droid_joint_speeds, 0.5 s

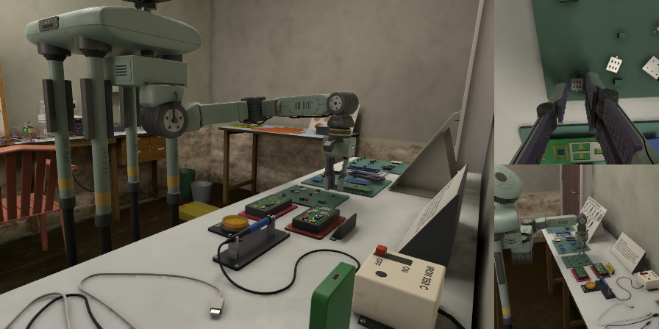R joints -81 94 85 96 85 95 79, 671 288 35, 0 0 -100, -100 7 0, 21. Torso joints 603. Base. Camera 999 -647 289, -57 80 -21, 81 58 3

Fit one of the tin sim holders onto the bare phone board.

[-0.01, -0.04, 0.03, 0.01, 0.03, -0.03, 0.03, 0.83, 0.000, 0.000, 0.000, 0.000]
